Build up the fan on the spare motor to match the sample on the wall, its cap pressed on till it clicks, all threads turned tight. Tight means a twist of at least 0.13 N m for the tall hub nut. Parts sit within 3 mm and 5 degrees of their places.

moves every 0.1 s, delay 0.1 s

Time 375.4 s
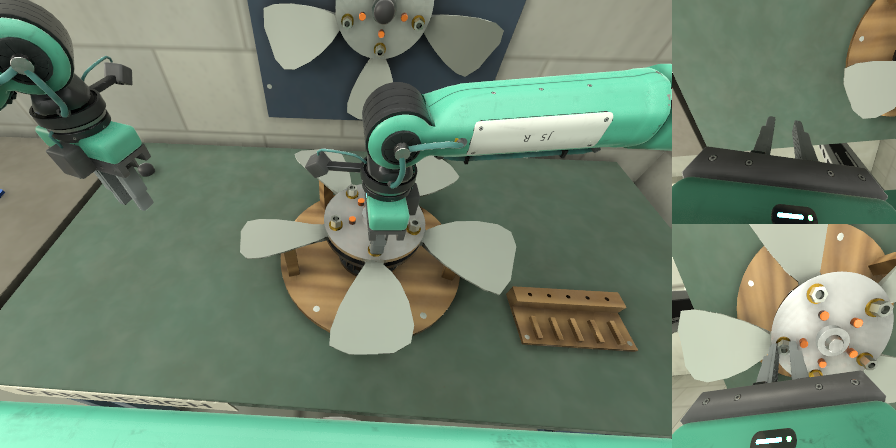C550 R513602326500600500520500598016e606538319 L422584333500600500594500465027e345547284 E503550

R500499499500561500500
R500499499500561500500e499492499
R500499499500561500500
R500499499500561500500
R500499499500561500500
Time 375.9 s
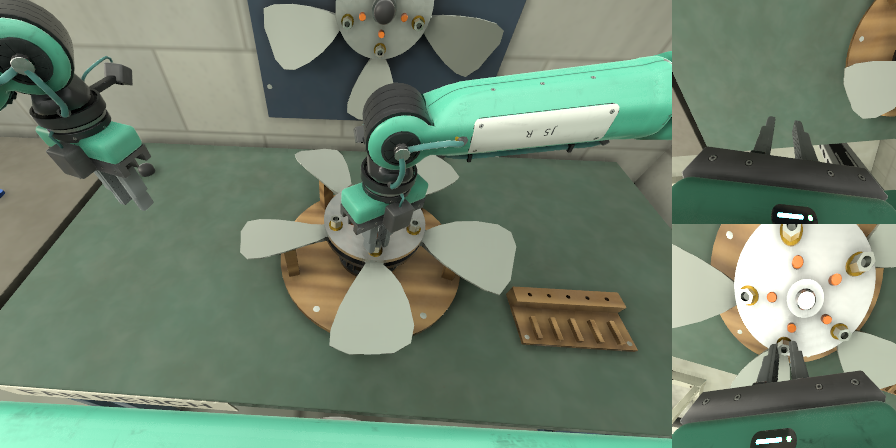C550 R513602326500600500596500527016e606534319 L422584333500600500594500465027e345547284 E503550

R500498500500561500500e498489498
R500498500500560500500
R500498500500560500500
R500498500500561500500
R501498499500548500500
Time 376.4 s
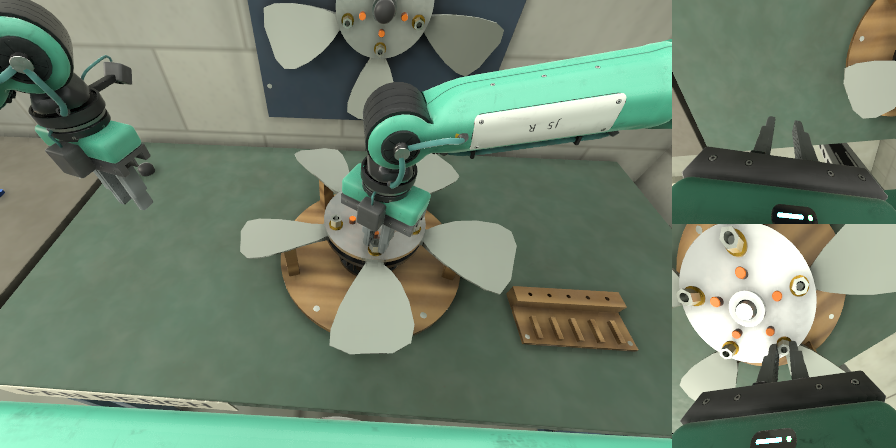C550 R513602326500600500568500427016e605529318 L422583333500600500594500465027e345547284 E503550

R501498499500525500500
hold
hold
hold
R501498499500500500510
R501498499500500500508
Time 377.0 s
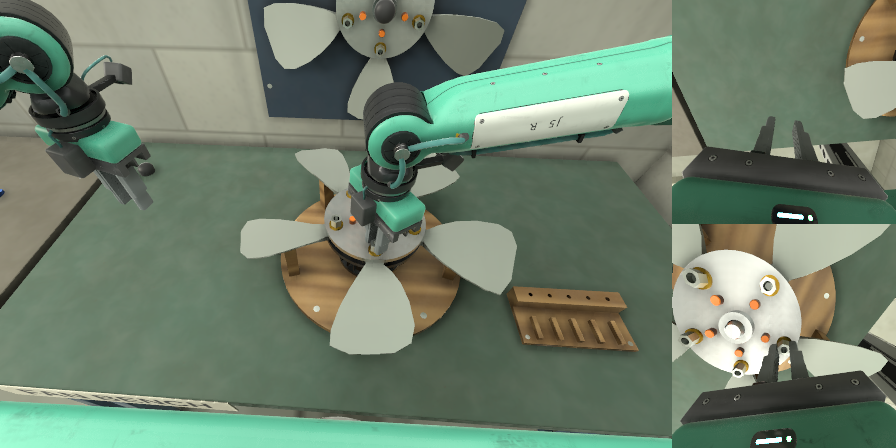C550 R513602326500600500551500414016e605528317 L422583333500600500594500465027e345547284 E503550

hold
hold
R501500499500487500500
R501500499500463500500e500504501
R501499499501446500500
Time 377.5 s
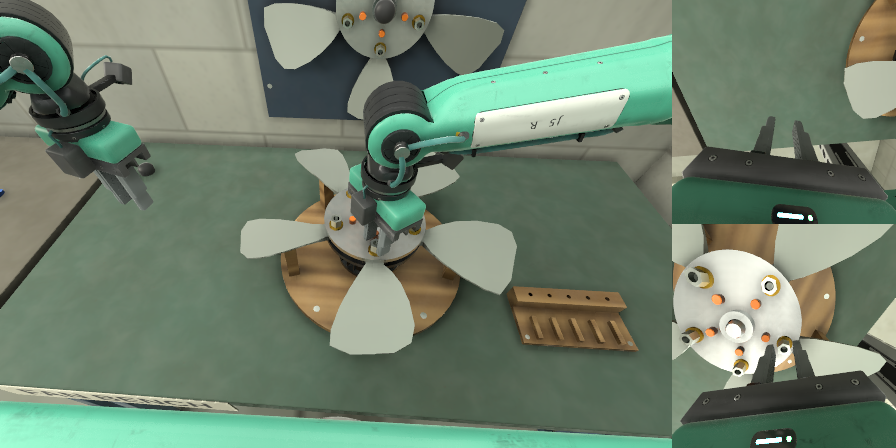C550 R513601326500600500561500421024e605529318 L422583333500600500594500465027e345547284 E503550

R501499499501440500500
R501500499500439500500
R501500499500439500500e501509502
R501499499500440500500
R501499498500439500500
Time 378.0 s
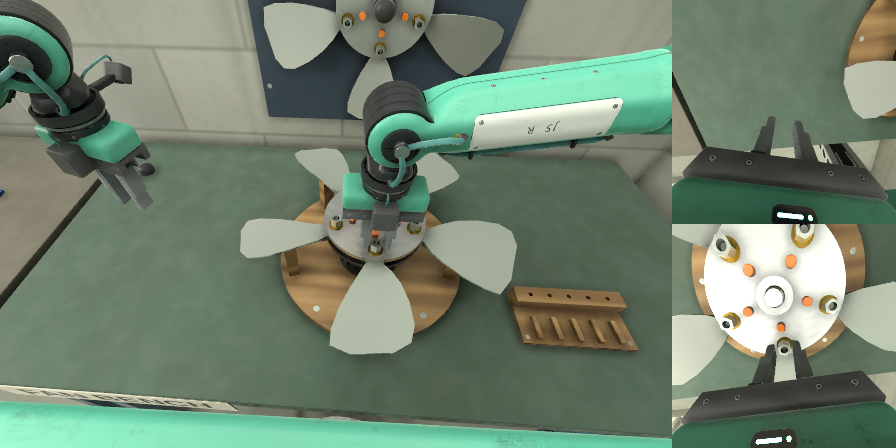C550 R513601326500600500599500517024e606533319 L422583333500600500594500465027e345547284 E503550

R500500499500440500500
R501500499500440501500e501508501
R501499499500440501500
R501499498500440500500
R501499499500439500500
